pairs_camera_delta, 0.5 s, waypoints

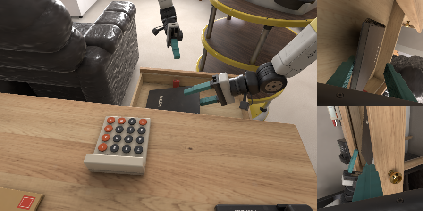R 80 -219 807, 12 90 -42, -4 43 90, 0. L 121 -29 686, -87 22 44, -47 -63 -62, 56. Camera 564, -1 -66 -75

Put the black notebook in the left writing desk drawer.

R: position x=+19 y=+57 z=+41 rotation rx=+5.1 ry=-3.0 rz=-3.0 | L: position x=+8 y=+18 z=+17 rotation rx=-2.5 ry=+13.0 rz=-11.3 grip=-1
